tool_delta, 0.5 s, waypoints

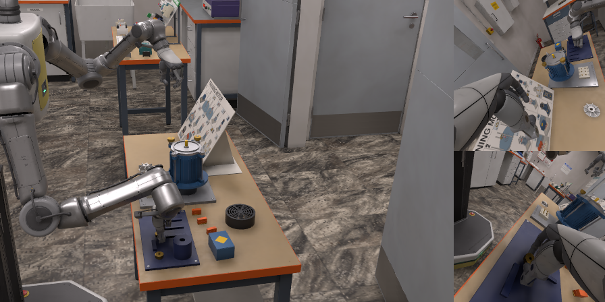R -179 949 1361, -1 100 5, -22 -5 97, 8, tips 17 33 122, 18 68 123, 7 47 73, -11 45 64. L -201 655 1965, -1 100 0, -78 -1 62, 18, tips 16 -27 122, 17 -75 123, 7 -47 80, -11 -43 71. Base. Camera 963, 2 43 90, 100 -4 0

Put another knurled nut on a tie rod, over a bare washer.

R491512464500500503492t500508498i501492497m500501495r500502496 L500500500t500500500i500500500m500500500r500500500 B500500500
